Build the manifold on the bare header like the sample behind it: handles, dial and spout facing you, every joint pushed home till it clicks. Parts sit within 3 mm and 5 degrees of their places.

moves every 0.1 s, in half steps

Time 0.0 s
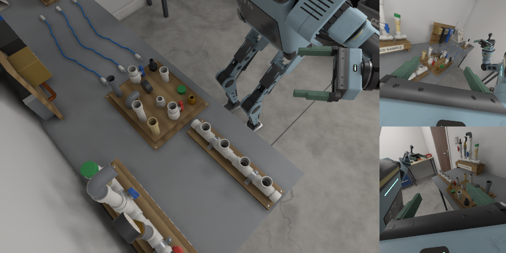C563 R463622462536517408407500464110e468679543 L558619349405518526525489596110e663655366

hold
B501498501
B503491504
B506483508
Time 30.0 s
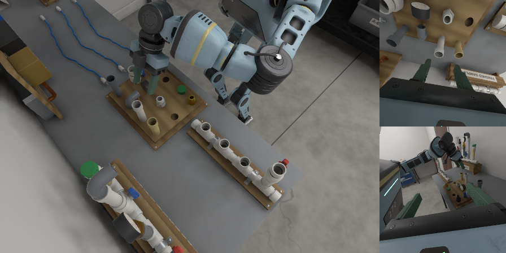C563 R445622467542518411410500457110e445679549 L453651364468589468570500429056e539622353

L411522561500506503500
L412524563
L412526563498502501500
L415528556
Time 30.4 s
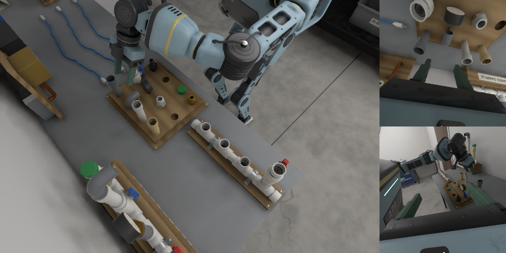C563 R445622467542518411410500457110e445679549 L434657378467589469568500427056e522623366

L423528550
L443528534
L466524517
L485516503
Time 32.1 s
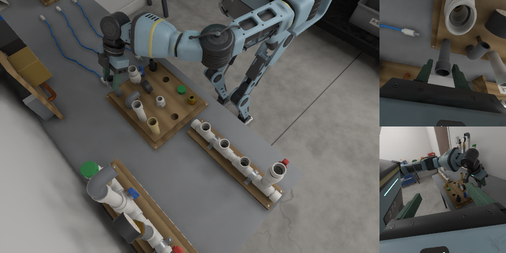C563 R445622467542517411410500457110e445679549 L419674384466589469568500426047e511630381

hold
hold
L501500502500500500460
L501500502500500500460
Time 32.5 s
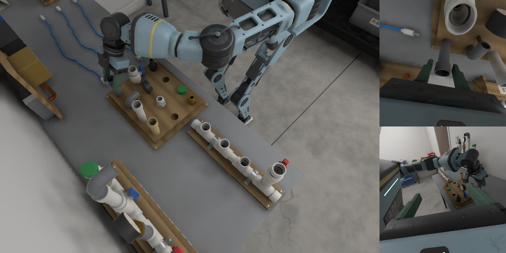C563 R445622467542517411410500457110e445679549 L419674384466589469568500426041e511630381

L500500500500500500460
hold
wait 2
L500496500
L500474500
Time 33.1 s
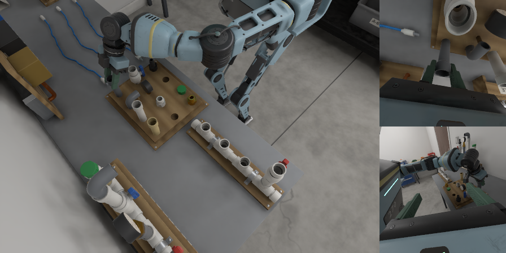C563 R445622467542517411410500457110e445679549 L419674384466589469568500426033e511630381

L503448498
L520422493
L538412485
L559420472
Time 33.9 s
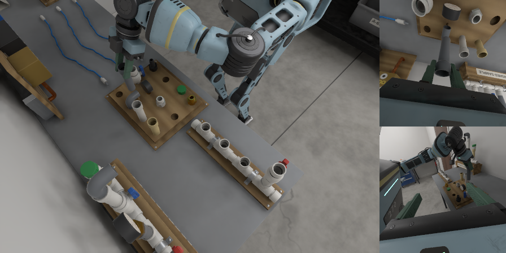C563 R445622467542517411410500457110e445679549 L441648374466588468567500426033e528618362

L595482447
L595488444
L596492441
L594494440
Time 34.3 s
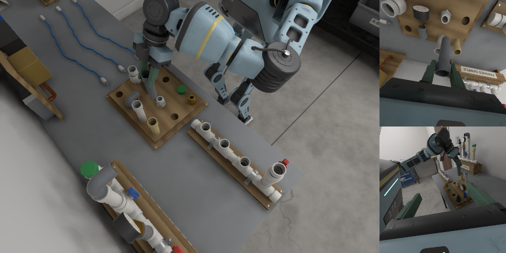C563 R445622467542517411410500457110e445679549 L461645362466589469567500426033e547618349

L596496438
L593496438
L592498436
L590500437
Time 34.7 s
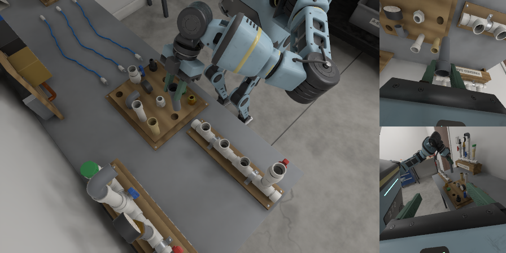C563 R445622467542517411410500457110e445679549 L481644349466589469567500426033e568620342

L591500435
L588502434
L589502431
L587504433
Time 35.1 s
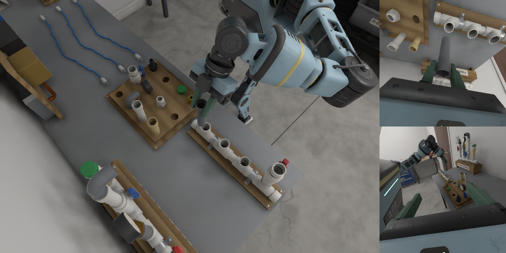C563 R445622467542517411410500457110e445679549 L500644335466589469567500426033e590623341

L587504430
L586508428
L581512427
L576518428
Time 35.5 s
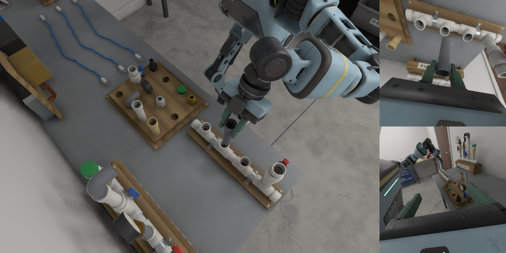C563 R445622467542517411410500457110e445679549 L518646319466589469567500426033e608625345

L568522434
L549524452
L527524473
L509518489
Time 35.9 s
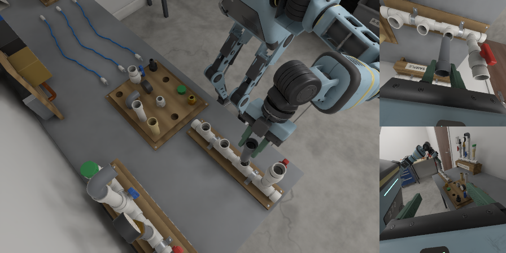C563 R445622467542517411410500457110e445679549 L529651309466589469567500426033e618626349

L502510496
hold
hold
hold
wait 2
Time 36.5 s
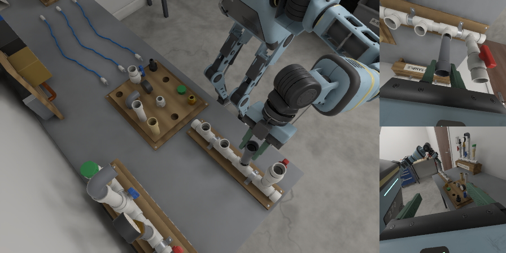C563 R445622467542517411410500457110e445679549 L530652308466589469568500426033e618626349

L500508500
L500516500
L502520499
L500518500
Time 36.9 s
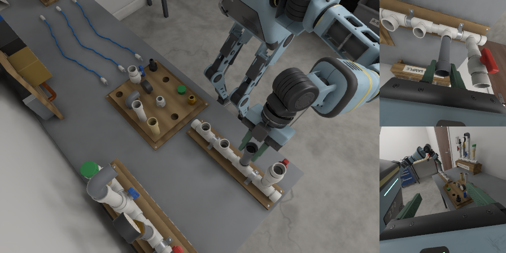C563 R445622467542517411410500457110e445679549 L530655308466589469568500426033e619626349

L500520500
L500526500
L500530500502500499500
L500530500
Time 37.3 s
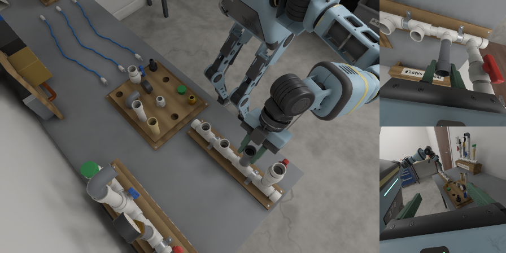C563 R445622467542517411410500457110e445679549 L530659308466589468568500426033e620627349

L499530498503500498500
L499540498505500494500
L499546498
L500550497
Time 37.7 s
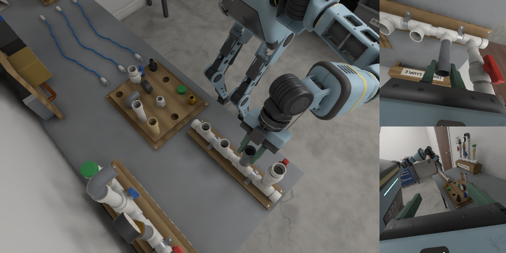C563 R445622468542517411410500457110e445679549 L530660308466589468568499426033e619627349

hold
L499544498
L499522498503500498500
L500502500502500499500
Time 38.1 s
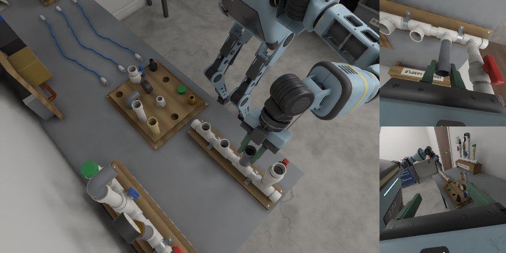C563 R445622468542517411410500457110e445679549 L530660308466589468568499426033e620627349

L500496500
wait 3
L500500500500500500500
hold
hold
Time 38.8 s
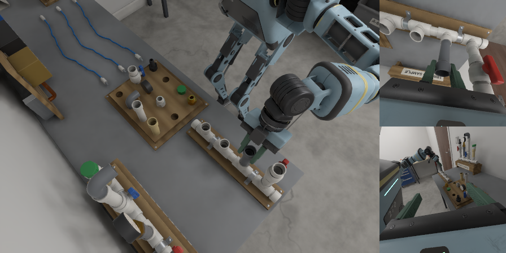C563 R445622467542517411410500457110e445679549 L530660308466589468568499427033e620627350

hold
L500500500500500500519
hold
hold
hold
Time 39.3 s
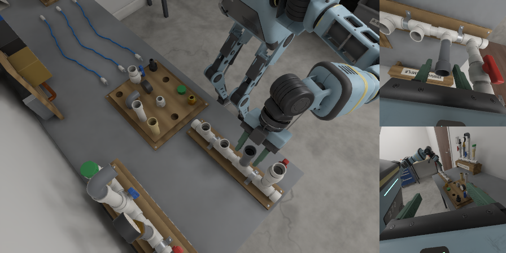C563 R445622467542517411410500457110e445679549 L530660308466589468568499427052e620627350

L500498500
L504476505
L508448511
L497444537
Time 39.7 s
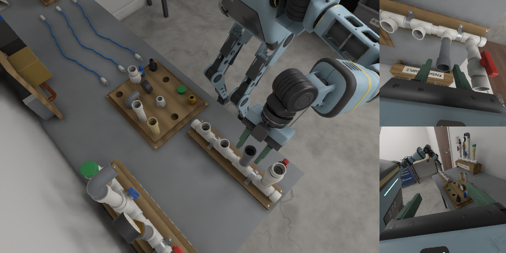C563 R445622467542517411410500457110e445679549 L531654309466589468568499427052e620626350

L476460569502500499500
L459488586
L449512591503500498500
L448532592
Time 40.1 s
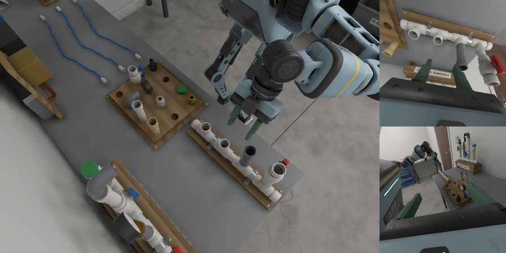C563 R445622467542517411410500457110e445679549 L523650326467589469568500427052e614626347

L448540592503500498503
L448542589503500498500e440510482
L445544589503502498500e433510482
L447544587503502498500e425510485
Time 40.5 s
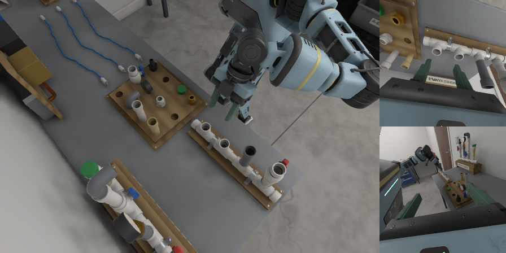C563 R445622467542517411410500457110e445679549 L512659345469590471568500426055e601629343

L449546586505500496500
L447548587
L447550585503500498503
L448548579
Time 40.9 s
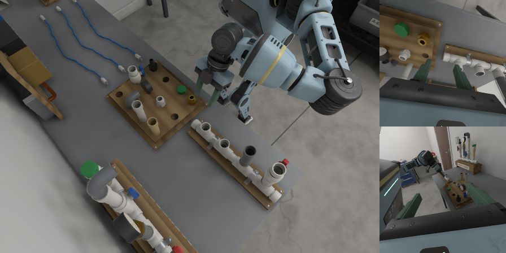C563 R445622467542518411410500457110e445679549 L501669364471592473568500427056e583633341

L451550572
L463544551
L478536528
L491522509
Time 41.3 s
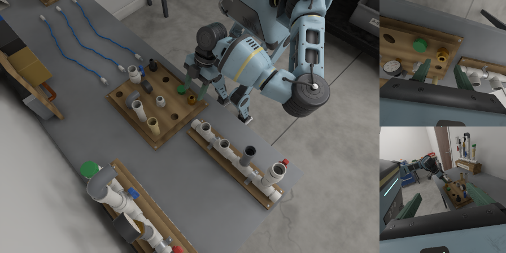C563 R445622467542517411410500457110e445679549 L493679375471592473568500427058e569639343

L497512502
hold
hold
L500500500
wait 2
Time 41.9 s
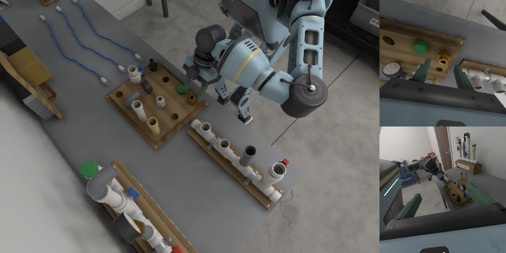C563 R445622467542517411410500457110e445679549 L492680375471592474568500426058e569640343

L499522496500500500497
L495542494
L494542492499500498493
L496530495500500500492
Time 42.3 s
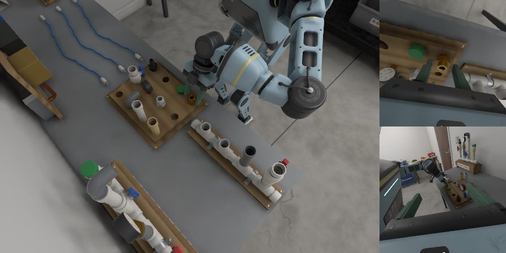C563 R445622467542517411410500457110e445679549 L492687374471592473568500427048e569643343

L499516498
L499508498
hold
hold
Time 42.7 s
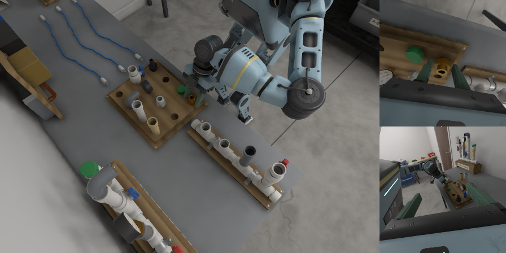C563 R445622467542517411410500457110e445679549 L491689374471592474568500427047e570644343

L500500500500500500460
L500500500500500500460
L500500500500500500467
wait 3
L500496500
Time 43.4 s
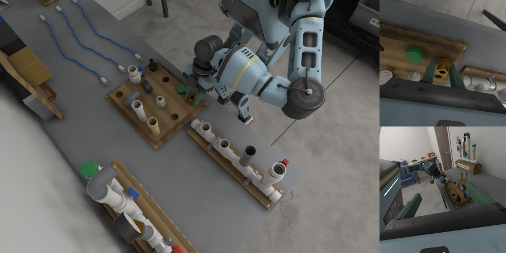C563 R445622467542517411410500457110e445679549 L491689374471592474568500427032e570644343

L502474499
L504448495
L516426474
L531418451
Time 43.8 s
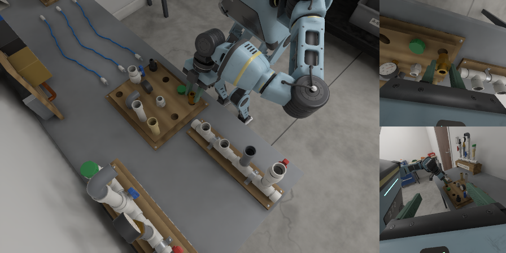C563 R445622467542517411410500457110e445679549 L493679371471592474568500427032e571639342

L543424432
L548434423
L550440419
L551442417
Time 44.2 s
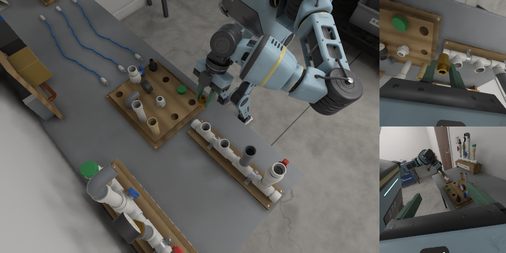C563 R445622467542517411410500457110e445679549 L502665356471592474568501426032e587632341

L551442417
L551444417e569472510
L551446417
L554446414
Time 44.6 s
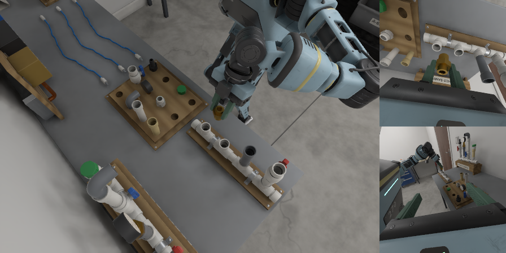C563 R445622467542517411410500457110e445679549 L513653338471592474568501426032e602626343

L554452414
L556454413
L554462414
L550472419
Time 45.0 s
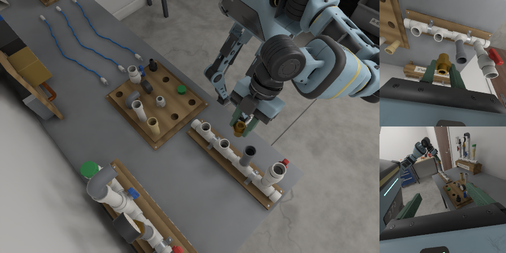C563 R445622467542517411410500457110e445679549 L525643319470592474568501426032e610625346

L537490439499500498500
L524504461
L512510482
L504506495
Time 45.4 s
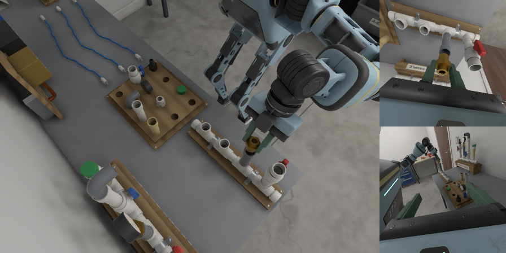C563 R445622467542517411410500457110e445679549 L531643310471592473568500426032e613625347

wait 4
L500500500
hold
hold
hold
L500508500
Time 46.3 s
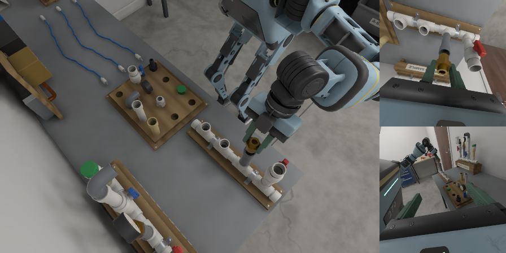C563 R445622467542517411410500457110e445679549 L531643310471592473568500426032e613625347

L500516500
L500520500
L500518500
L500520500
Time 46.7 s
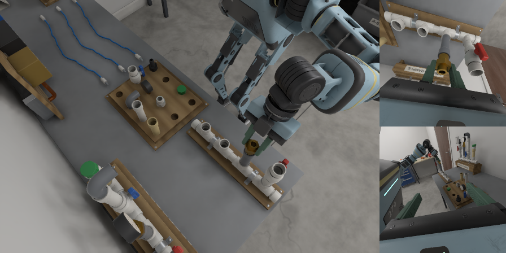C563 R445622467542517411410500457110e445679549 L531647309471592473568500426032e614626347

L500524500
L500528500502500499500
L502528499
L499532498503500498500
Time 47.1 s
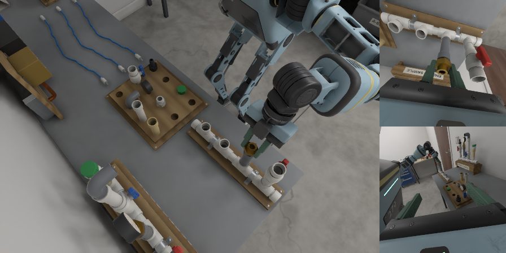C563 R445622468542517411410500457110e445679549 L531651309471592473568500426032e616626348

L499542498505500494500
L499546498507500493500
L499550498
hold
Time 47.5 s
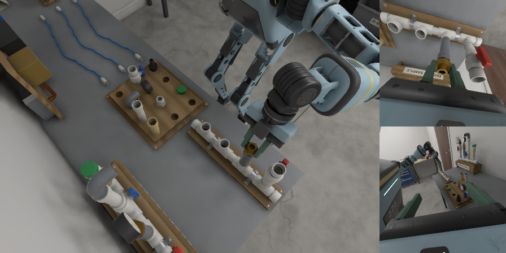C563 R445622468542517411410500457110e445679549 L531651309471592473568500427032e615626348

L499546498
L499524498505500496500
L500502500502500499500
L500498500
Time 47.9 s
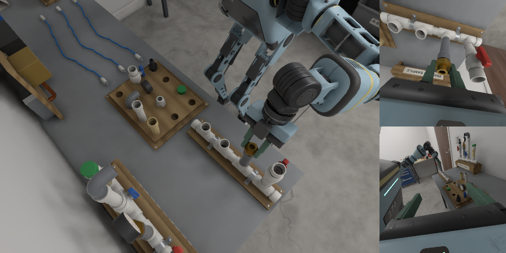C563 R445622467542517411410500457110e445679549 L531651309471592473568500426032e616627348

hold
hold
hold
L500498500500500500519
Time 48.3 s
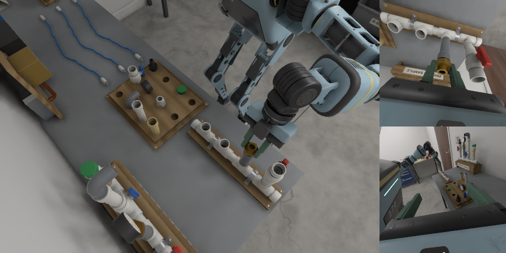C563 R445622467542517411410500457110e445679549 L531651309471592473568500426033e616627348

hold
hold
hold
L500496500
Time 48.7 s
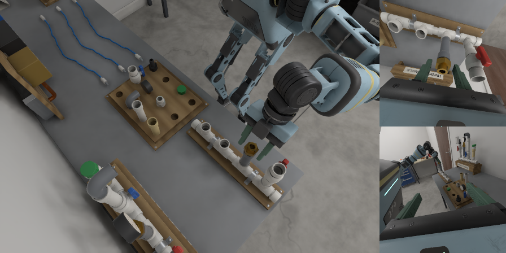C563 R445622467542517411410500457110e445679549 L531651309471592473568500427051e616626348

L504472505
L503448515
L488442541
L466452566e469486488
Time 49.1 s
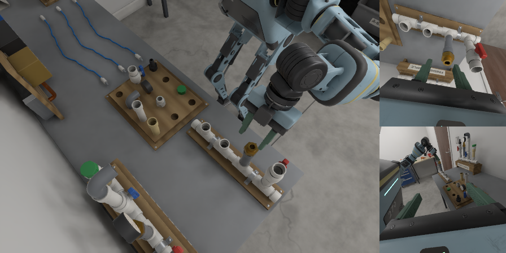C563 R445622467542517411410500457110e445679549 L529641315471592473568500426051e613625347

L448474582e460486485
L441494586500498500500
L438510589500494500500
L437514587500492500500
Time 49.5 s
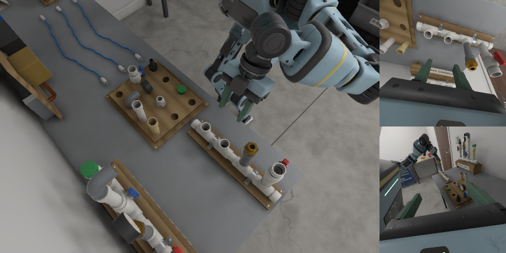C563 R445622467542517411410500457110e445679549 L517640334472592472570499429051e603623343

L437522584500494500500
L436524583500494503497
L437528584500492503500e421498493
L439528583500490500500
